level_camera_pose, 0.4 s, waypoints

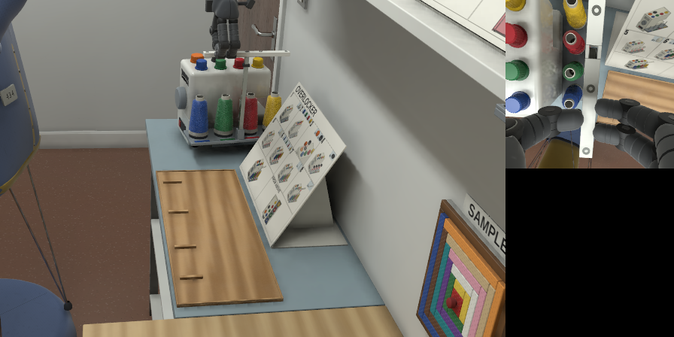R -40 585 1848, 1 100 0, 32 0 -95, 11, tips 0 -18 158, 15 15 160, -15 15 159. Base. Camera 905, 3 45 89, 100 -8 0
R490646712501600500532500405011t500500500i500500500m500500500 B500500500

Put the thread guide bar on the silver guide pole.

R490647712501600500532500405000t500507497i500491495m500493496
